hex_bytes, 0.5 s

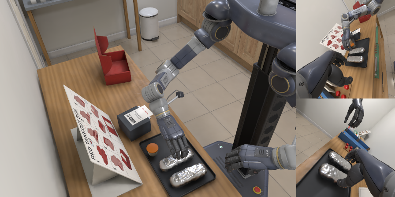R 65 817 602, 11 97 -21, 46 -24 -86, 74, tips 15 2 124, 21 91 125, 4 91 125, -13 92 122, -27 93 108. L 252 724 450, -18 98 9, 88 21 -44, 50, tips 15 -15 125, 21 -79 125, 4 -80 125, -12 -80 122, -27 -82 109. Base. Camera 916, -4 67 74, 100 6 0

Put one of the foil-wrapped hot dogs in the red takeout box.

808754AC78008008003A68008008008008008008008008008008008008008008008008008008008008007AC800800800800800800800800800800800800800800800800800800
